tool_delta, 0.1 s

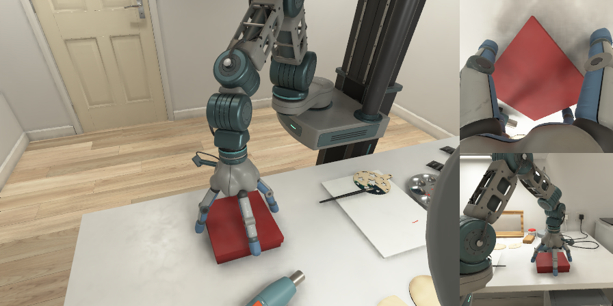R 15 490 409, 7 99 -16, 95 -2 30, 160, tips 0 -94 157, 113 0 147, 0 94 157, -113 0 147. Camera 1287, -1 59 80, 100 1 0

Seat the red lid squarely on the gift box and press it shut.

R499502487t500500500i510500492m500500500r490500492
